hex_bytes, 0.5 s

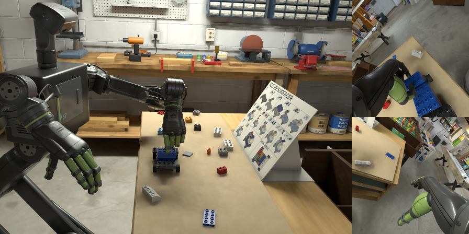R -212 375 622, 0 100 0, 97 0 -24, 96, tips 15 -12 123, 21 106 124, 4 106 125, -13 107 122, -28 104 102. L -6 472 987, 0 100 1, -4 -1 100, 8, tips 18 -30 107, 18 -61 108, 7 -45 63, -10 -43 56, -22 -42 51. Base. Camera 563, 2 33 94, 100 -5 0

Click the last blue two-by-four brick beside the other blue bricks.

8008008008008008000008008008008008008008008008008008008008008008008027E480D7D27FA81CFFF8007F3800800800800800800800800800800800800800800800800
